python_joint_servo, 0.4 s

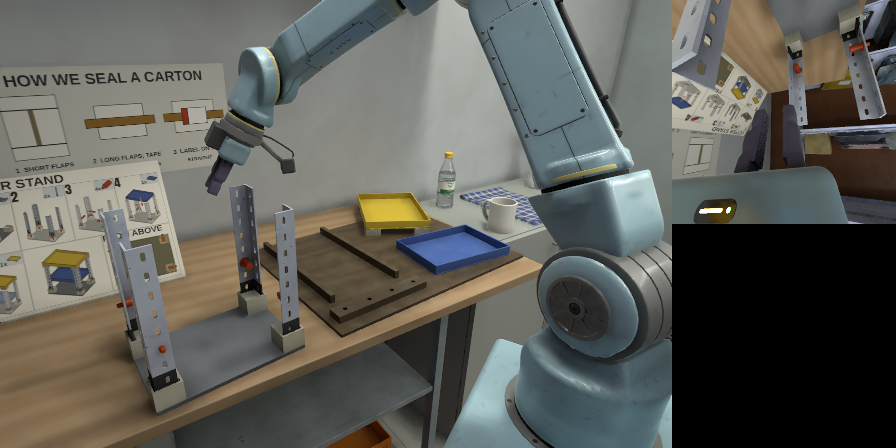R joints 29 28 37 100 -2 41 -72, 619 51 282, 35 37 -86, -82 56 -10, 18. Torso joints 579. Base. Camera 90 480 480, 52 -77 -38, -83 -56 -1
arm.servo_j([0.504, 0.486, 0.645, 1.743, -0.033, 0.707, -1.261])
arm.gripper.move(0.018)
torso.move(0.579)
base.move(0.000, 0.000, 0.000)

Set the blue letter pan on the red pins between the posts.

arm.servo_j([0.623, 0.382, 0.569, 1.829, -0.094, 0.774, -1.309])
